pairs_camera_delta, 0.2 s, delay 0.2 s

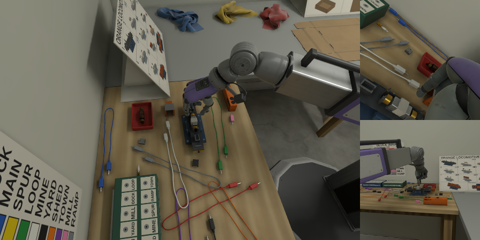R 48 -24 670, -1 56 83, -100 5 -4, 16, tips 15 23 122, 15 72 123, 6 35 81, -8 30 74, -18 31 65. Base. Camera 625, 0 -56 -83

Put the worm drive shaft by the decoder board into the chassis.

position x=+0 y=-49 z=+10 rotation rx=+0.0 ry=-1.5 rz=-2.6 grip=+1 thumb thumb_x=+0 thumb_y=+0 thumb_z=+0 index index_x=-1 index_y=+1 index_z=+0 middle middle_x=+0 middle_y=+1 middle_z=+4 ring ring_x=+0 ring_y=+1 ring_z=+3 little little_x=+0 little_y=+1 little_z=+6 | base forward=+0 left=+0 turn_left=+0.0
